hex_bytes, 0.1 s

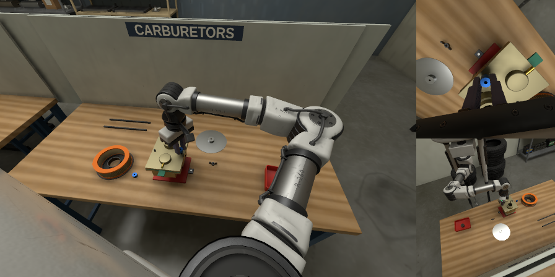R -103 491 405, 0 100 0, -65 0 -76, 17. Base. Head 26 47. Camera 640, 0 73 68, 100 0 0

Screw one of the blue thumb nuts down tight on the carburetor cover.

7FF7FE823800800800FED800800800800800
